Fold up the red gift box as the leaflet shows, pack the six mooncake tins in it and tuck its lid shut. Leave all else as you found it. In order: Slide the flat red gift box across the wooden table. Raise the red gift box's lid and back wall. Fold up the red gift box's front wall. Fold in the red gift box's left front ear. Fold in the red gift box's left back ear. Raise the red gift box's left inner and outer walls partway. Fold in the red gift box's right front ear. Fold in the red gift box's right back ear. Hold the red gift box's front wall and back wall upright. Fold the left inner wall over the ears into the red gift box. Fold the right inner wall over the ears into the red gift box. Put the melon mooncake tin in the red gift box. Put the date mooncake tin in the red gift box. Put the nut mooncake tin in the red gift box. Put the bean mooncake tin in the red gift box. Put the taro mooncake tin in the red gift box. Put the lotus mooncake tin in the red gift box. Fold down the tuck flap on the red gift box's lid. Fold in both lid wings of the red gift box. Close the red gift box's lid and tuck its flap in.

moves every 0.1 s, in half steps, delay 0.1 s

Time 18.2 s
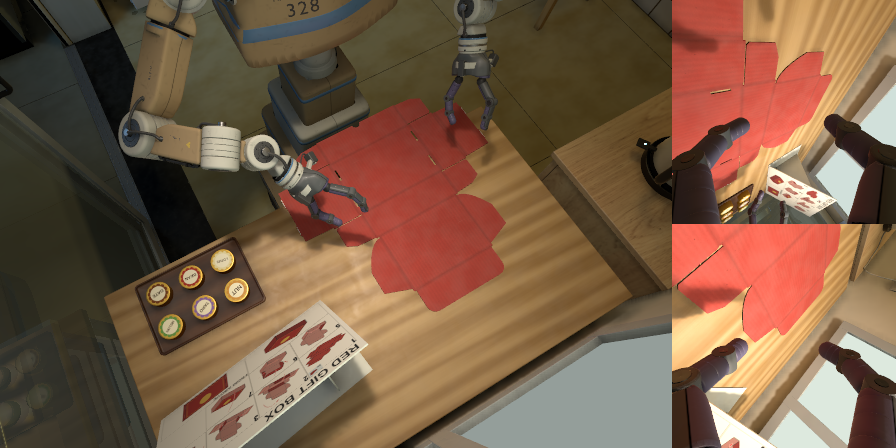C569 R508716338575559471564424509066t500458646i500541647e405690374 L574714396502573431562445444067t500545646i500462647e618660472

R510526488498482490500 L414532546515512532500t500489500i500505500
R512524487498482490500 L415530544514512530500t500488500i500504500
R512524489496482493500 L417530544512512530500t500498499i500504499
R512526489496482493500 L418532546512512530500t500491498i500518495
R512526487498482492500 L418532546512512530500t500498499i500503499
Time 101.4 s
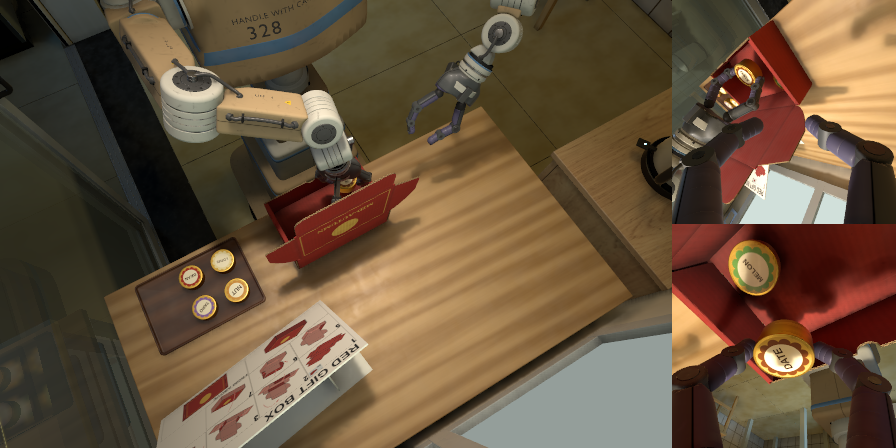C569 R505728364512597519401510512049t500467646i500533646e444640357 L547699379448574458585551485039t500528646i500473646e598640463

R496574501
R498560500
R496542501
R496524501
R496508501
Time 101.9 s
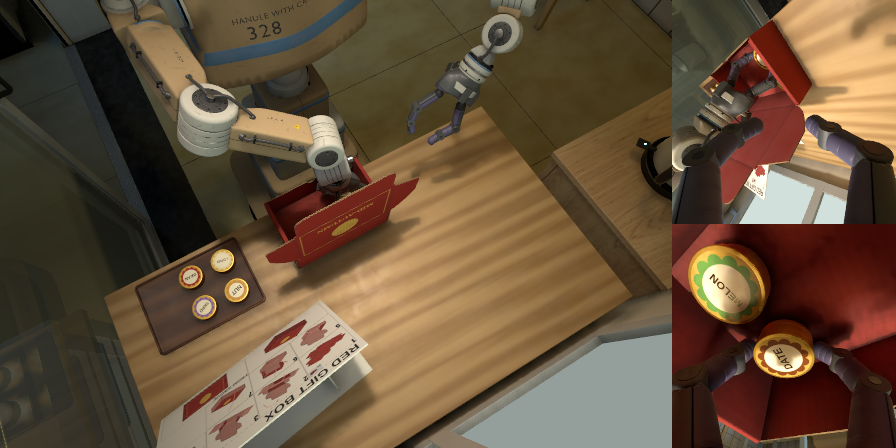C569 R505744364512597520401510512049t500467646i500533646e447651357 L547699379448574458585551485039t500528646i500473646e598640463

hold
hold
R496496501t500509498i500487497
R496488501t500503499i500495499
R498464500t500499500i500501500
R498438500t500497500i500503500
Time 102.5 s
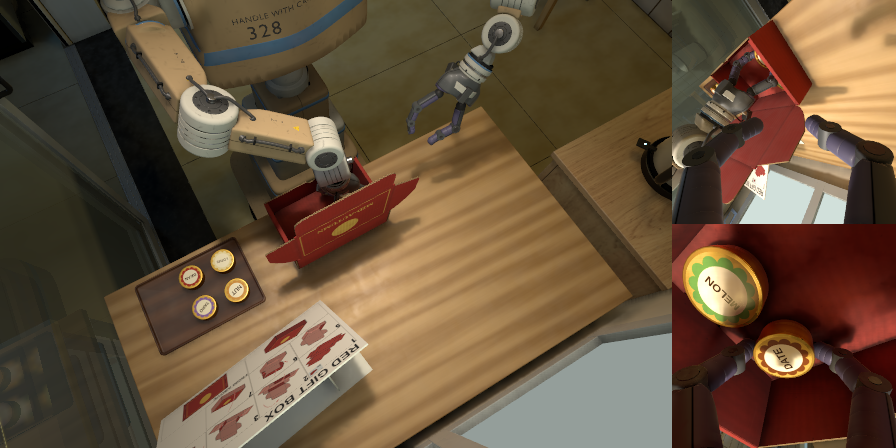C569 R505743364512597519401510512051t500466646i500534646e446649357 L547699378448574458585551485039t500528646i500473646e598640462

R496412503t500495500i500505500
R491404504t500491500i500509500
R464418505495500503500t500493500i500507500
R433442504487502505500t500496500i500504500
R407468483481504506500
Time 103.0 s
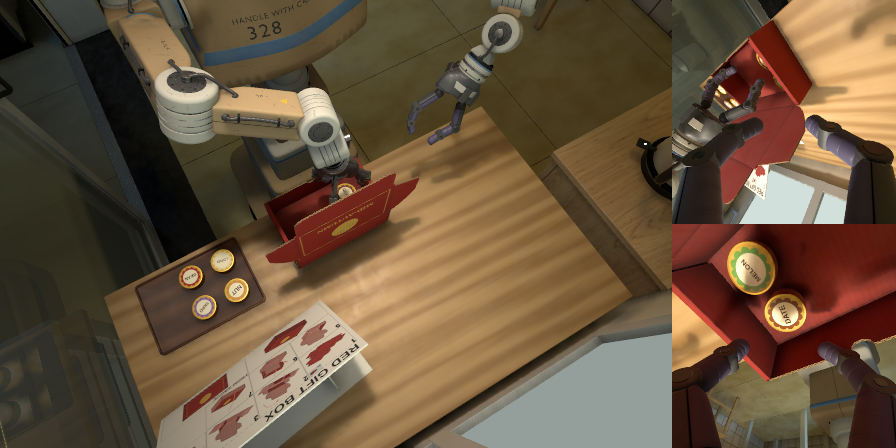C569 R503724364512598518401510512067t500458646i500541647e442638356 L547699379448574458585551485039t500528646i500473646e598640462

R391490457479504508500e426470479
R382498445477504509500
R383498440477504509500
R389498435477504509500
R395500426477504509500
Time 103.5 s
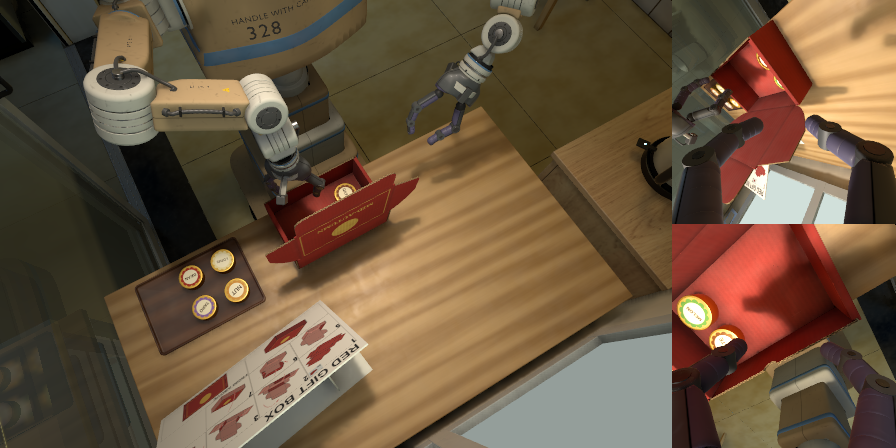C569 R476720354507600498401507514068t500457646i500542646e421630350 L547699378448574458585551485039t500528646i500473646e598640462

R405504417477504509500
R416510409475504509500
R424526408477504509500e464514495
R426540407477504509500
R433546406477504509500
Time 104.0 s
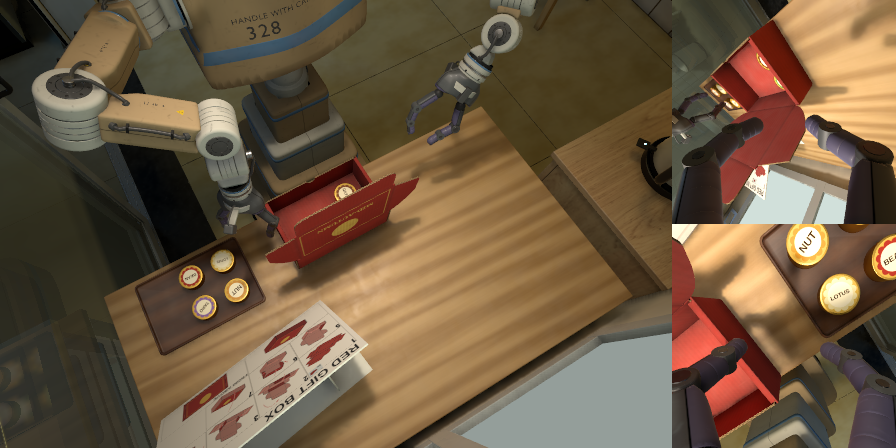C569 R451723330499597478401503517068t500457646i500542646e404631349 L547699378448574458585551485039t500528646i500473646e598640462

R448548405479504506500
R478546415481502506500e512554487
R507538433483502506500
R515524462488502502500
R512508487
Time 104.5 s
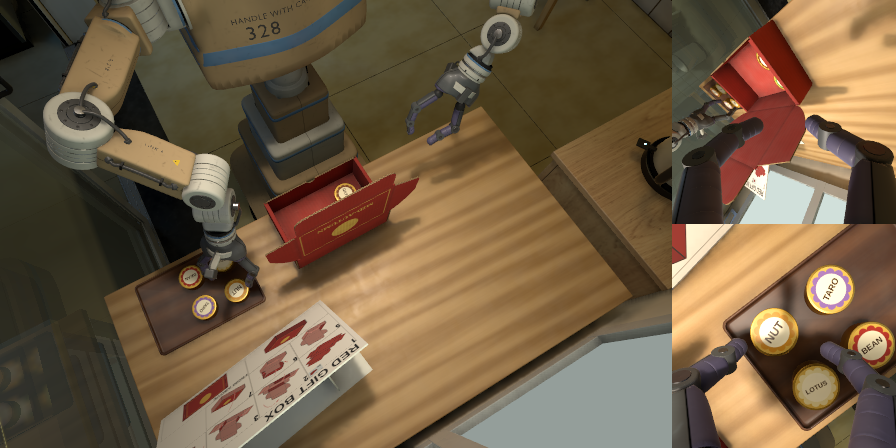C569 R441735307492592462402499519068t500457646i500542646e403642346 L547699378448574458585551485039t500528646i500473646e598640462

hold
hold
R500498502
hold
R500512500t500512500i500488500
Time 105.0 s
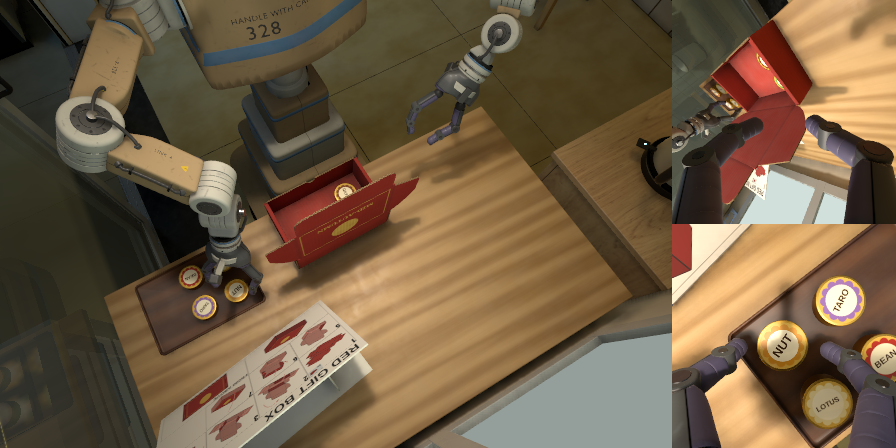C569 R443737305492591460402500520068t500457646i500542646e405643346 L547699378448574458585551485039t500528646i500473646e598640463

R501540496
R501546494t500512500i500488500
R499526496t500502500i500496500
Rt500505499i500490498e500514498
Rt500509497i500483496
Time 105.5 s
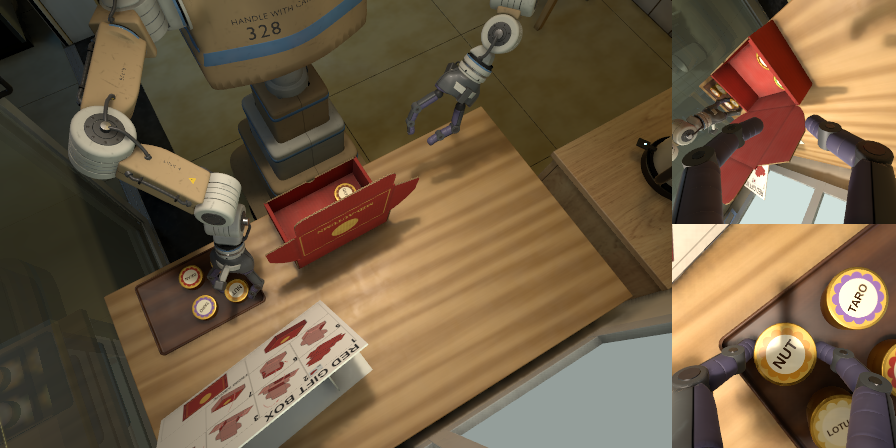C569 R443744304492591460402500520051t500467646i500535647e407648345 L547699378448574458585551485039t500528646i500473646e598640462

R498480502t500511497i500482496
R498452502t500512497i500482496
R499434523
R497436556
R505444583
